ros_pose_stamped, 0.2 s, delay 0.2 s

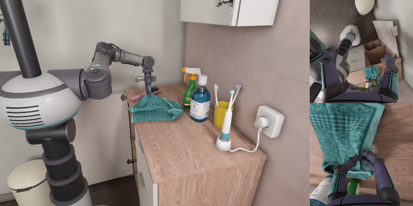R 315 -378 894, -17 -3 -98, 97 15 -18, 0, tips 0 -8 97, 8 4 98, -8 4 98. L 262 170 1188, 0 0 -100, 94 -34 0, 83, tips 0 50 96, 8 -49 97, -8 -49 97. Camera -618 -322 1290, 90 -8 -43, -10 -100 -1
right_pose: {position: {x: 0.3150, y: -0.3782, z: 0.8939}, orientation: {x: -0.649, y: -0.755, z: 0.068, w: 0.057}}
right_gripper: {position: 0.0003}
right_thumb: {thumb_x: 0.0000, thumb_y: -0.0078, thumb_z: 0.0968}
right_index: {index_x: 0.0076, index_y: 0.0037, index_z: 0.0983}
right_middle: {middle_x: -0.0076, middle_y: 0.0040, middle_z: 0.0976}
left_pose: {position: {x: 0.2621, y: 0.1701, z: 1.1882}, orientation: {x: 0.820, y: 0.572, z: 0.000, w: 0.002}}
left_gripper: {position: 0.0832}
left_thumb: {thumb_x: 0.0000, thumb_y: 0.0500, thumb_z: 0.0960}
left_index: {index_x: 0.0076, index_y: -0.0493, index_z: 0.0967}
left_middle: {middle_x: -0.0076, middle_y: -0.0493, middle_z: 0.0967}

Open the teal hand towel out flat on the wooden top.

right_pose: {position: {x: 0.2667, y: -0.3883, z: 0.9214}, orientation: {x: -0.650, y: -0.757, z: 0.052, w: 0.046}}
right_gripper: {position: 0.0000}
right_thumb: {thumb_x: 0.0000, thumb_y: 0.0259, thumb_z: 0.0633}
right_index: {index_x: 0.0076, index_y: -0.0265, index_z: 0.0735}
right_middle: {middle_x: -0.0076, middle_y: -0.0247, middle_z: 0.0742}
left_pose: {position: {x: 0.2619, y: 0.1702, z: 1.1883}, orientation: {x: 0.820, y: 0.572, z: 0.000, w: 0.002}}
